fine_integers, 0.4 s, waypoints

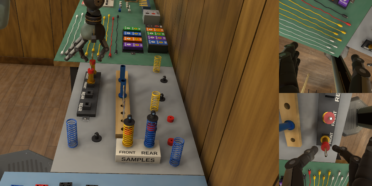R 400 -44 919, -3 1 -100, -99 14 3, 34, tips 0 -28 145, 23 101 131, 0 24 146, -23 100 132. L 445 276 1079, 0 0 -100, 0 -100 0, 126, tips 0 76 145, 23 -74 147, 0 -74 147, -23 -74 147. Base. Camera 153 -1054 1451, 35 76 -55, 93 -37 8
40034,-4378,91942,20428,-23633,-342,3446,0,-2785,14513,2303,10075,13093,0,2431,14644,-2303,9998,13160,44531,27610,107904,31399,17,-47,12610,0,7574,14486,2303,-7405,14655,0,-7405,14655,-2303,-7405,14655,0,0,0

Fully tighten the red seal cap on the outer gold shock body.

40002,-4336,91031,20369,-23655,-383,3463,0,-2719,14529,2303,10278,12987,0,2532,14652,-2303,10216,12922,44550,27635,107890,31404,17,-32,12610,0,7574,14486,2303,-7405,14655,0,-7405,14655,-2303,-7405,14655,2,7,1
